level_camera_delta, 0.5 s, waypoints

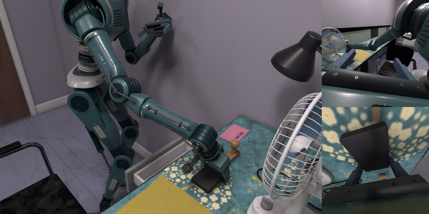R 188 596 592, 33 90 29, -68 1 74, 75. L -38 244 1059, -27 7 -96, -94 21 28, 110. Camera 1373, 0 50 86, 100 0 0

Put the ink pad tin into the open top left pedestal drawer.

R498490502500500500489
